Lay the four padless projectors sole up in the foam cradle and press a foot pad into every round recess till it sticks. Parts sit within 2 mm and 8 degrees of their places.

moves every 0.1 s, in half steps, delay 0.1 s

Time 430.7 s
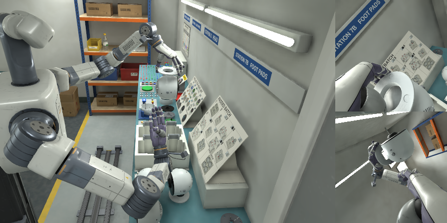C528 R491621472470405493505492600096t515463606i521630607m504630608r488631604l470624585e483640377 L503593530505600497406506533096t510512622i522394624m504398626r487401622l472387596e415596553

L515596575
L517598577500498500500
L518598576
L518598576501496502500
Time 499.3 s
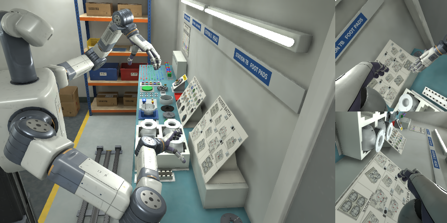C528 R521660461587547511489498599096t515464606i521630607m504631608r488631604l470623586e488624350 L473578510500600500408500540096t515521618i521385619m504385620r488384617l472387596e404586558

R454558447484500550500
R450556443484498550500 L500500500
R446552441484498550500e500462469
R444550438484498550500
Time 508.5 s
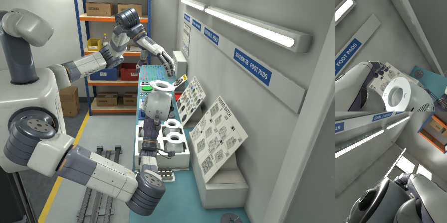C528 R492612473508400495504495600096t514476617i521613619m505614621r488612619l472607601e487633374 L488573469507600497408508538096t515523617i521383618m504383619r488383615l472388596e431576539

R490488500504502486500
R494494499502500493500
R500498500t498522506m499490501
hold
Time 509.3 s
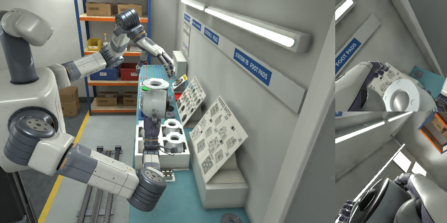C528 R490610473498400492504492600096t514476617i521613620m504614621r488612619l472607601e488632376 L488575470506600496408507538096t515523617i521383618m504383619r488383615l472387596e431577539

L503550500499500506500
L502546499
L499536498
L499522498
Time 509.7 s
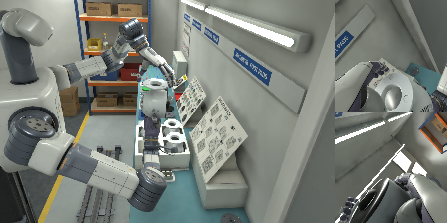C528 R490610473498400492504492600096t514476617i521613620m504614621r488612619l472607601e488632376 L488584470502600496408504538096t515523617i521383618m504383619r488383615l472387596e431583541

Rt499522506i501486505m499491502
L500502500
hold
hold
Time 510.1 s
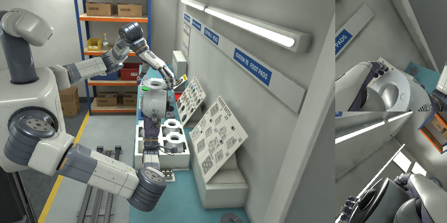C528 R490610473498400492504492600096t515476617i521614620m504614621r488612619l472607601e488632376 L488586470503600496408504538096t515523617i521383618m504383619r488383615l472387596e430584541

Lt491498501i500506503m500507504r500512504
Lt492488505r499513504
Lt494488505i500506503m500508504r500513504
Lt500487504i500506503m500509503r500510503
Lt501490503i500506503
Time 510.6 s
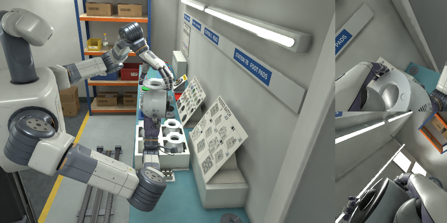C528 R490610473498400492504492600096t516476617i521614619m504614621r487612619l472607601e488632376 L488586470503600496408504538096t507514621i521389621m504390623r487395619l472387596e430585541

Li500507503m500506502r500510503
Li500507503m500508502r500511502
Lt500493502i500508503m500510502r501510502
Lm500511502r501508501
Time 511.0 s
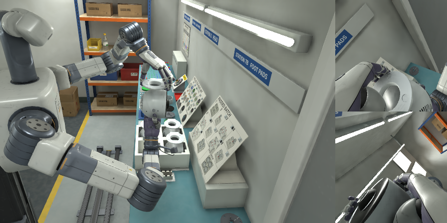C528 R490610473498400492504492600096t515476617i521614619m503614621r487612619l472607601e488632377 L488586470503600496408504538096t508512622i521393623m504395625r487399621l472387596e430585541

L498502501501498502500t500490502m501512501r501506501
Rt497521506i501484505m500490502r501491503 Li500505502
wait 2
R502498499t500512505i500492503m500495501r501496501 Lm499502499
Rt500501500i500501500m500501500r500501500 Li499508503m499503499
Rt499498498i500503498m500503498r500503498l500502498 L499500498t499492501m498504499
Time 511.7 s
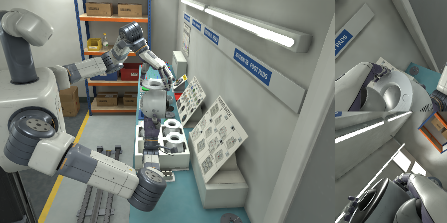C528 R490611473498400492504492600096t516475617i521614619m503613621r487612620l472607601e488632377 L488586470503600496408504538096t509511622i523391623m504395625r488398621l472387596e430585541

Rt502497498i500504497m500505497r500504497l500504497 Lt498493501i499510504m499507500r501508501
Rt500492494i500508493m500505494r500511492l500512490 Lm499510501
Rt496487486i500512489m500514488r500518485l498517485 Lm501512501
Rt497491488i500512490m501512490r500514488
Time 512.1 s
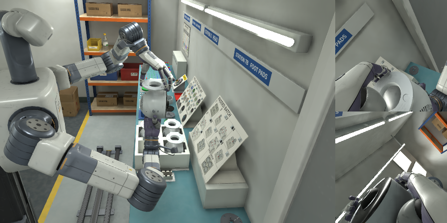C528 R491610473498400492504492600096t516469613i521621614m503619616r487620614l472614595e488632376 L488586470502600496407504538096t510512622i522392623m503396625r487399621l472387596e430585541

Rt499496495i500507495r501507494
Ri500502499r501502498l499504495
Rt502500501m500501500l499503496 Lm501502501
Lm502504501
Lm502505501
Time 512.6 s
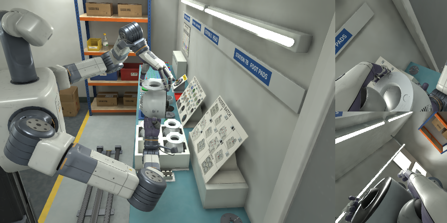C528 R490610473498400492504492600096t515463606i521630607m504631608r488631604l470623586e488632376 L488586470502600496407504537096t510512622i522393624m504395625r488399621l472387596e431584541

Lm502508501
Rr500499500 Lm502510500
R499512498 L500490500m501511500
R499532498 L500474500
R502544493 L498454501
R508542481 L498436501m499503500
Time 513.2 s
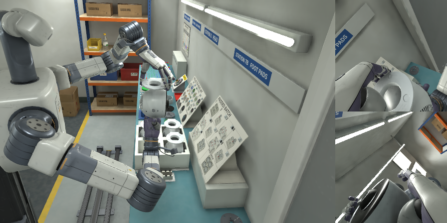C528 R490613473498400492504492600096t515463606i521630607m504631608r488630604l470623586e487633377 L488584470502600496407504537096t510512622i523393624m505396625r488399621l472387596e431583541

R517530458 L495430519m499505500
R525516430 L491438549502498499500m499506500
R531504418 L485462582m500509500
R529498425e508478437 L480486605502496499500m500511501e441508551
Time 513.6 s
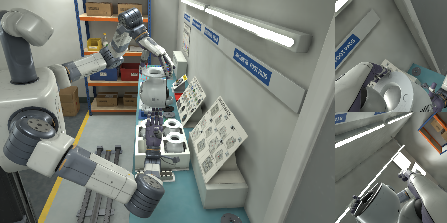C528 R493619465498400492504492600096t515463606i521630607m504631608r488630604l470623586e486634372 L488573474502600496407504537096t510512622i522392624m503395625r488399621l472387596e430577540

R521498447 L479518613m501513501
R510500474 L480546607502496499500
L484574588
R500500500 L488594567
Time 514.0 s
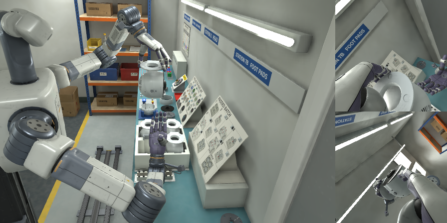C528 R498619454498400493504493600096t515463606i521630607m504631608r488630604l470623586e487631362 L484575494503600497406504535096t510512622i522393624m503396625r488399621l472387596e419582550

L491606552501498502500
L491608546
L491608546
L490608547502498499500
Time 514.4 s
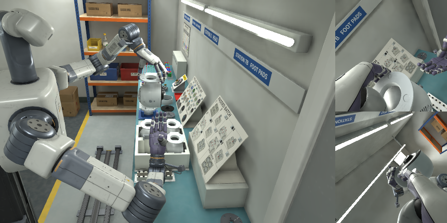C528 R498619454498400492504492600096t515463606i521630607m504631608r488630604l470623586e487631362 L482594505503600497406504534096t510512622i522393624m504396625r488399621l472387596e406595557

L490610547e423546519
L491608546502498499500e429536514
L491610546e431532510
L490612544e435530506
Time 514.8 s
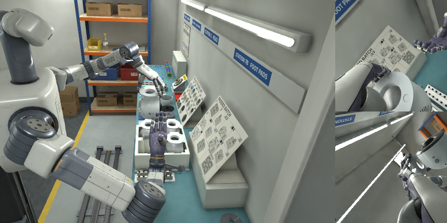C528 R498619454498400492504492600096t515463606i521630607m504631608r488630604l470623586e487631362 L481615514504600498406504533096t510512622i522393624m504396625r488399622l472387596e392604561

L492608543502498499500
L492606540
L493602532
L493596524
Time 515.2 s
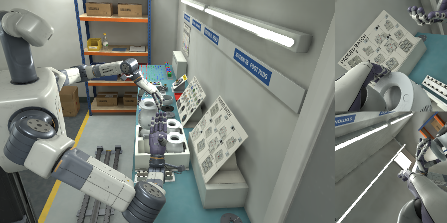C528 R498619454498400492504492600096t515463606i521630607m504631608r488630604l470623586e487631362 L479637523504600498405504532096t510512622i522393624m504396625r488399621l472387596e381609562

L496588514
L498580507
L498570501
L500558500
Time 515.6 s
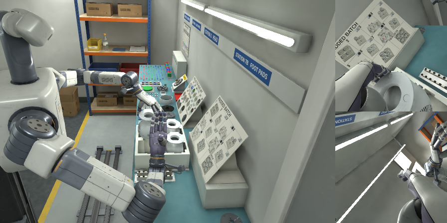C528 R498619454498400492504492600096t515463606i521630607m504631608r488630604l470623586e487631362 L478655526504600499405504532096t510512622i522393624m504396625r488399622l472387596e376614561

L500540500
hold
L499504498
hold
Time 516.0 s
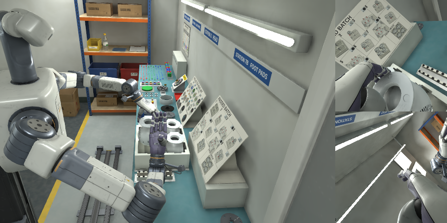C528 R498619454498400492504492600096t515463606i521630607m504631608r488630604l470623586e487631362 L478664526504600499405504532096t510512622i522393624m504396625r488399622l472387596e375617560

hold
L503508497497498500500
L505518496496500501500
L505528496496500501500
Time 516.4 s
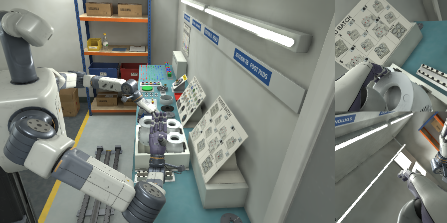C528 R498619454498400492504492600096t515463606i521630607m504631608r488630604l470623586e487631362 L478664526504600498405505532096t510512622i522393624m504396625r488399622l472387596e375617560

L502530499
L499536498
L499542498
L499550498
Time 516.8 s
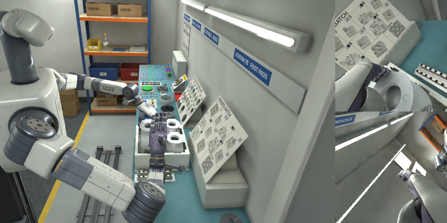C528 R498619454498400492504492600096t515463606i521630607m504631608r488630604l470623586e487631362 L479670526504600496405505531096t510512622i522393624m504396625r488399622l472387596e376619559

L499556498
L500560500e502516493
L500560500
L500550500
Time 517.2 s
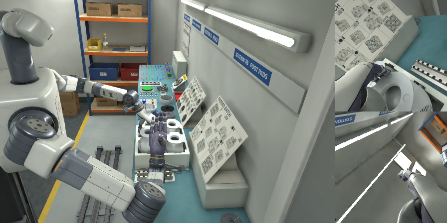C528 R498619454498400492504492600096t515463606i521630607m504631608r488630604l470623586e487631362 L479681526503600496405505531096t510512622i522393624m504396625r488399622l472387596e376623558

L499538498
L499528498
L500520500
L500512500
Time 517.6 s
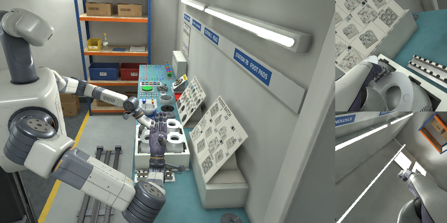C528 R498619454498400492504492600096t515463606i521630607m504631608r488630604l470623586e487631362 L479690525504600496405505531096t510512622i522393624m504396625r488399622l472387596e377626556

hold
hold
L500502500t499496501i500504501m500501500r500503501
Lt499500500i500501500m500501500r500501500l500499500
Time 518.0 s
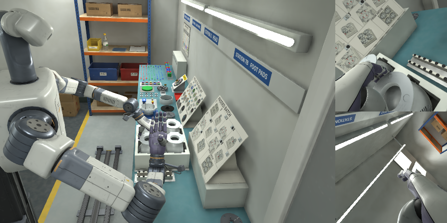C528 R497619454498400492504492600096t515463606i521630607m504631608r488630604l470623586e487631362 L479691525504600496405505531096t510512622i522393624m504396625r488400621l472387596e377627556

Lt500502500i500498499m500498500r500498500l500498498
Lt500503499i500495497m500496499r500497500l500496496
Lt501506497i499489493m500491496r500487496l499492492
Lt503511494m500490495r500487495l499494494
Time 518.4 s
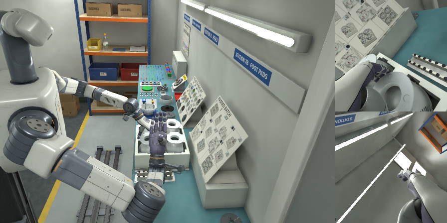C528 R498619454498400492504492600096t515463606i521630607m504631608r488630604l470623586e487631362 L479691526504600496405505531096t510517621i523390622m503393625r488397621l472384593e377627556

Lt504509494i499496498m500493496l500498499
Lt502502498i499502501l501504504
Lt501497501m501500500l501506506
Lt501496502l501506506
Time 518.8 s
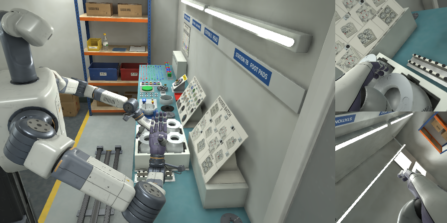C528 R498619454498400492504492600096t515463606i521630607m504631608r488630604l470623586e487631362 L479691526504600496405505531096t514525617i521384618m503384620r487385617l472383593e377627556

hold
Lt502498501
Lt501499500
hold
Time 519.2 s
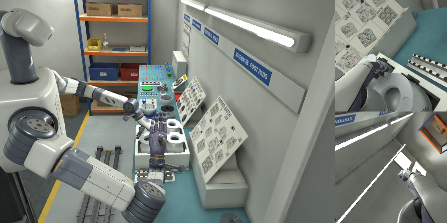C528 R498619454498400492504492600096t515463606i521630607m504631608r488630604l470623586e487631362 L479691526504600496405505531096t515521618i521385619m504385620r487385617l472388596e377627556

hold
L497500503500498497500t500502499i500498499m500498499r500498499l499498498
L494502502502496496500
L493502504502496496500r500498499
L493502504502496496500
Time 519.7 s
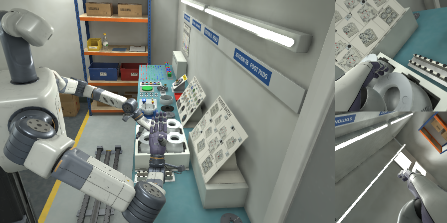C528 R498619454498400492504492600096t515463606i521630607m504631608r488630604l470623586e487631362 L478691526505600497405506530096t516522617i521384618m504383620r487383616l472386595e376627556

hold
hold
hold
Lt492501500i500505503m500506504r500505504
Lt491493503m500508504r500513504
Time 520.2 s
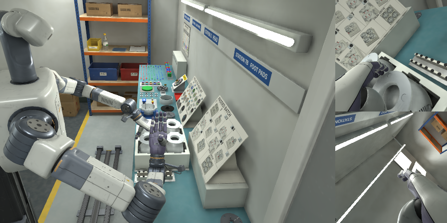C528 R498619454498400492504492600096t515463606i521630607m504631608r488630604l470623586e487631362 L478691526507600498404507529096t515523617i521384618m504383620r487382616l471386594e374627556

Lt493484506i501505503m500509503r500513504
Lt498488504i500506503m500510503r500512503
Lt501488504i500507503r500509502
Li500508503m499509503r500509502
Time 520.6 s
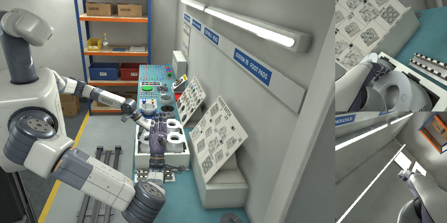C528 R498619454498400492504492600096t515463606i521630607m504631608r488630604l470623586e487631362 L478691526507600498405508529096t507511622i521391622m504393624r487396620l471386594e374627556

Lt500495501i500508503m499510502r500513502
Lt501494502m499512502r500513502
L497502500500498500500t503491502m500513501r501513501
L496502501i499508503r501513501
Li499509503m501510500
